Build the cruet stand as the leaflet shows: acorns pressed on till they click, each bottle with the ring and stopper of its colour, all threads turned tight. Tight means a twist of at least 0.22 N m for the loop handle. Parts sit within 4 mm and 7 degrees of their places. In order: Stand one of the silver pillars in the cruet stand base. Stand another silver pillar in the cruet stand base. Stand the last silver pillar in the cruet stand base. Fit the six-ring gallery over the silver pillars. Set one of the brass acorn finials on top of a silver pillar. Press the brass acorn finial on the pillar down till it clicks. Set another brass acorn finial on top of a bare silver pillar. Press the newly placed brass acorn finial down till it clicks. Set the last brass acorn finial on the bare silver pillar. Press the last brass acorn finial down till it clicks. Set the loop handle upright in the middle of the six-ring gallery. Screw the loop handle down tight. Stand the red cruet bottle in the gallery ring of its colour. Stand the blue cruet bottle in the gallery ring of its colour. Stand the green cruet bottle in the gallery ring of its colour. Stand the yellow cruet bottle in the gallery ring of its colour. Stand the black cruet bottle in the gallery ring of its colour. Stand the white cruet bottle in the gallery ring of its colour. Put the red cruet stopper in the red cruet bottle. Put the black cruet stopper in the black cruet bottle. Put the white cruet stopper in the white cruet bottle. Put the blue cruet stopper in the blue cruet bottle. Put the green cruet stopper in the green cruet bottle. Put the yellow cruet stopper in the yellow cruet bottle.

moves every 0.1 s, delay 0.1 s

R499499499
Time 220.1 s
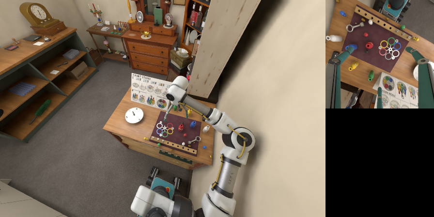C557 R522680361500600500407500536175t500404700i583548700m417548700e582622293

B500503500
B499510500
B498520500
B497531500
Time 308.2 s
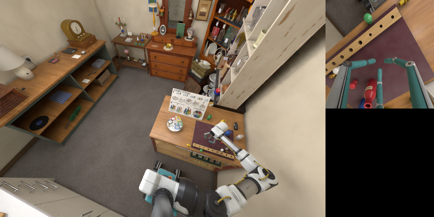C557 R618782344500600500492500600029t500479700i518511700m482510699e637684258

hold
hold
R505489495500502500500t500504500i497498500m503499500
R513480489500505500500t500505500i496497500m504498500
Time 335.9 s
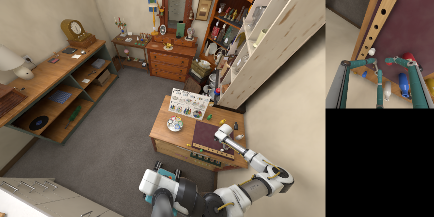C557 R653774325536592486523505597037t500475700i522512699m478513699e642665251

R564506452490483496500e506498462
R564506453491484497500e505497465
R564507453491485497500e504502467
R561509455492486497500e503508469
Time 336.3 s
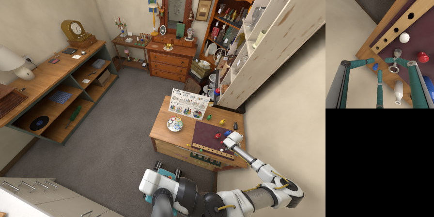C556 R678777307543589484502517598037t500475700i522512699m478513699e644665240

R554512460492488498500e501510476
R538517470494491498500
R522518483
R508514493
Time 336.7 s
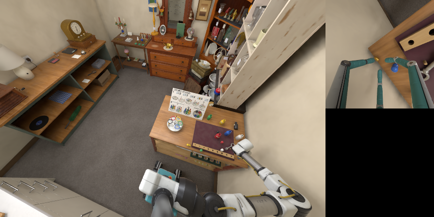C556 R693781296546587482491525596037t500475700i522512699m478513699e644667234

hold
hold
hold
hold
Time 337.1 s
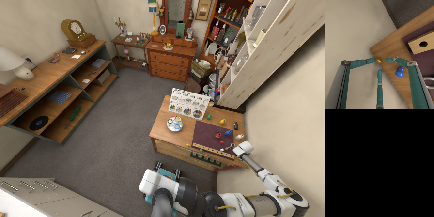C556 R694784296547587482491525596037t500475700i522512699m478513699e644668234

hold
Ri492496498
Ri491495498
Ri491495497
Ri492495497
Ri492495497
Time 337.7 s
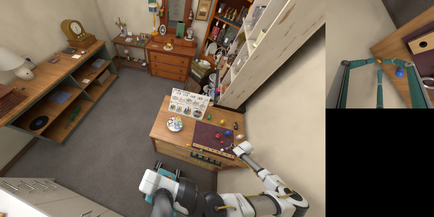C556 R694784296547587482491525596029t500475700i511506696m478513699e644668234

Ri492495497
Ri492495496
Ri492496496
Ri492496496
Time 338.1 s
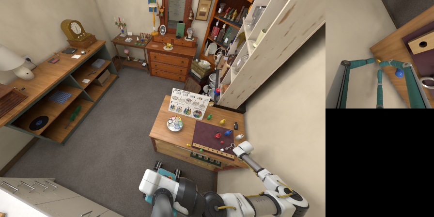C556 R694784296547587482491525596021t500475700i500500691m478513699e644668234

Ri492496496
Ri492495496
Ri493496495
Ri493496495
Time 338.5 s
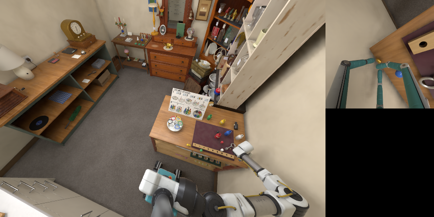C556 R694784296547587482491525596027t500475700i492495687m478513699e644668234

Ri493496495
R500501499i493496495
R502505498i493496495
R503509498i493496494
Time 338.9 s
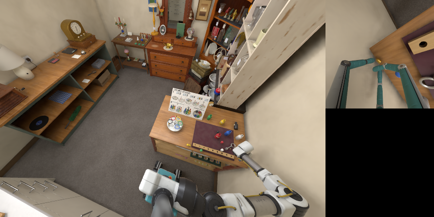C556 R694784296547587482491525596034t500475700i483490680m478513699e644668234

R504511498i493496494
R504510498i494496494
R503509497i494496494
R502506498500501500500i494496494
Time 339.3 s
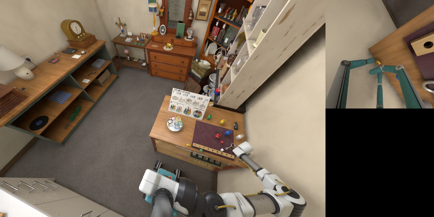C556 R696788295547587482491525596041t500475700i473484672m478513699e644670236

Ri494497494
Ri494497494
Ri495498494
Ri497498495
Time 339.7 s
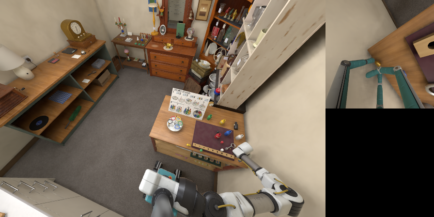C556 R696789295546587482491525596047t500475700i466480664m478513699e643670237

Ri498499496
R499499499i499499496
R500503499
R501507498500499500500i499499497
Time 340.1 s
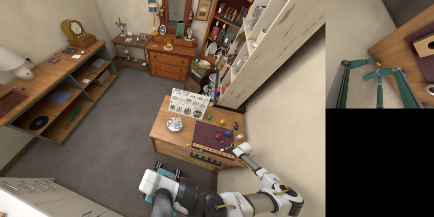C556 R697790295546587482491525596048t500475700i464479659m478513699e643671237

R502509498i499500497
R502507498i499500497
R501504499i499500497
Ri499499497
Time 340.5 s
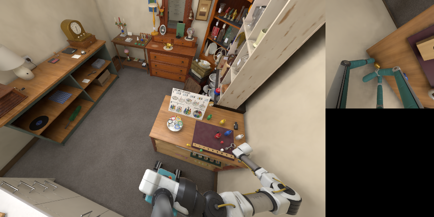C556 R698793294546587482491525596049t500475700i463479655m478513699e643672238

Ri500499497
Ri500499497
Ri500500497
Ri499500497
Rt500504501i499500497m503498501
Ri499500497
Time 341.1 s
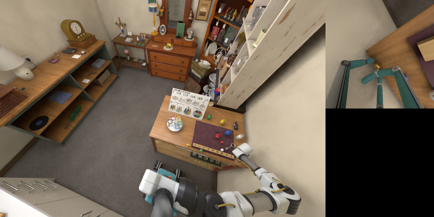C556 R698793295546587482491525596049t500476700i462478649m478513699e643672238

Rt500505500i500500497m503498501
Rt500507499i500500497m503498501
Rt500507499i500500497m504498501
Rt500507499i500500496
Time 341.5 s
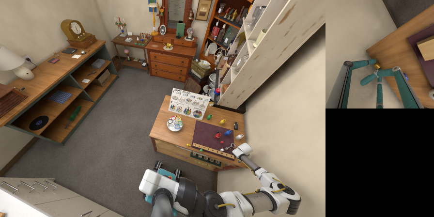C556 R698793295547587482491525596043t500483700i461478645m480511701e643672238

Rt500506499
Rt500506500i500500497
Rt500505500i500500497
hold
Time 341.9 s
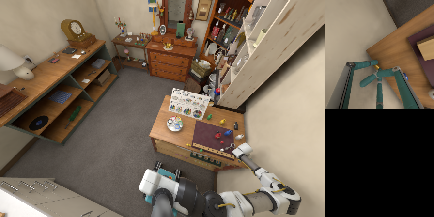C556 R698792295547587482491525596038t500488700i461478640m483510702e644672238

Rt500498499i500500496
Rt500497499m502499500
Rt500497499i500500497
Rt500499500i500500497
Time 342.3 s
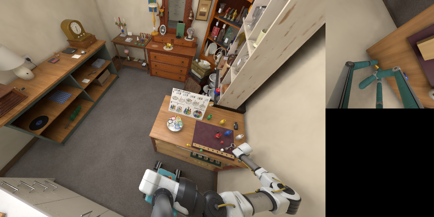C556 R698792295547587482491525596040t500485699i461478636m483508701e644672238

Rt500501500i500500496
Rt500502501
R498500499i500500497
R495499500i500500496
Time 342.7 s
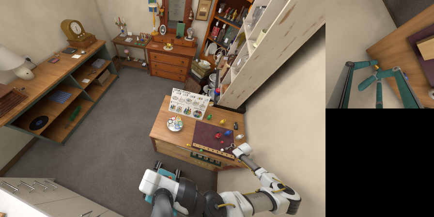C556 R698792295547587482491525596039t500487700i461478632m483508702e644672238

R493499501
R490499503i500500497
R488498504t500501499i500500496
R487498505m503500500
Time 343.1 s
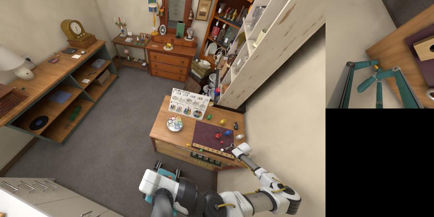C556 R695792296547587482491525596038t500487699i461478627m483508702e643672238

R487498505i500500496m503499500
R489498504i501500497
R491499503i501500497m502499500
Rm502499500
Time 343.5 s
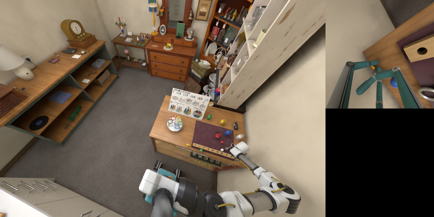C556 R692792297547587482491525596036t500488699i462478623m485506702e643672239

R496499501m503499500
Rt500499501
Rm503500500
hold
hold
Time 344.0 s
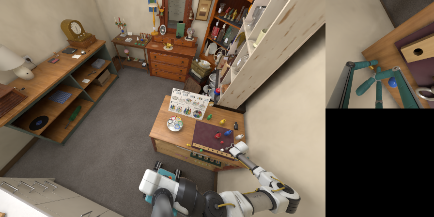C556 R692792298547587482491525596036t500487700i462478622m485505702e643672239

Rt500505500m507500498
Rm510501498
Rm509501498
Rt500503499
hold
Rt500500499
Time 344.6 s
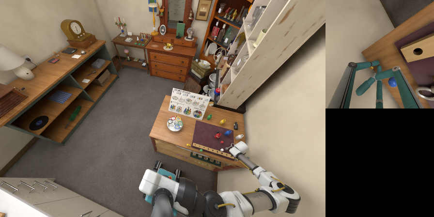C556 R692792298547587482491525596030t500491699i462478622m490504701e643672239

Rt500499500
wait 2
R498496498500498500500
R499492498500497499500
R501488497499496498500
R506486496498495496500m502500499
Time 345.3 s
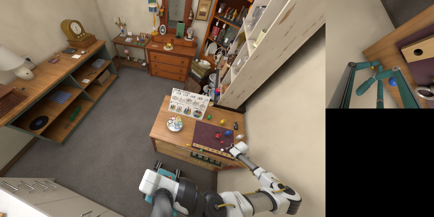C556 R692790297548586483488525596028t500491699i462478622m494506700e643671237

R513488494498493494500
R519491492498492493500
R521495492498492492500
R520498493498493493500
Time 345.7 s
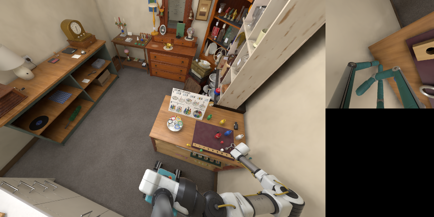C556 R699787295556582486482529594027t500491699i462478622m495506699e644671234

R516500495499495494500
R511500496499496496500
R506499496
R503499497
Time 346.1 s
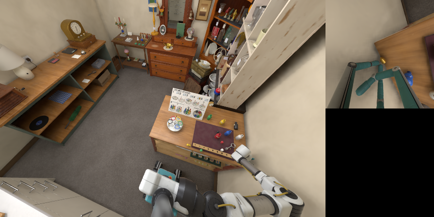C556 R703788294560579487479531593027t500491699i462478622m495506699e643672234

hold
hold
R499498500
hold
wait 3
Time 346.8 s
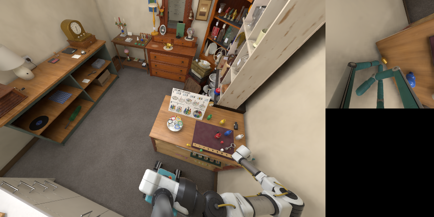C556 R703788294560579487479531593027t500491699i462478622m495506699e643672233

hold
R499497500
hold
hold
Rt500500501
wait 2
R499502499t500499500
R499506499t500498499
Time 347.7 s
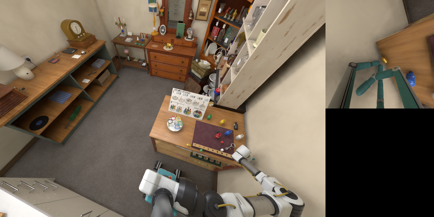C556 R704787294560579487479531593027t500492700i462478622m495506699e644672233

R500509499
R500509499501500499500t500498500
R500508499
R500506499t500498502
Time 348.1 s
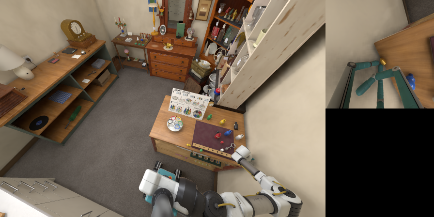C556 R704791294561579488479531593027t500491699i462478622m495506699e643673235

R499504500500501500500t500499502
R498501500500502501500t500500502
R497500500500503503500t500499501
R495498500501504504500t500498501
